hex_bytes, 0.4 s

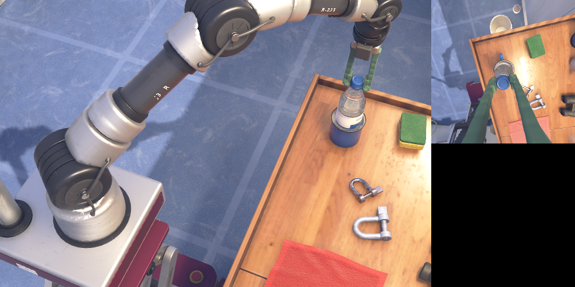R 289 1031 872, 2 100 7, 92 1 -40, 28. Camera 2154, -4 82 56, 100 4 0

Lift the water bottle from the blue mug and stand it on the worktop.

8317FB4FD800800800FFF
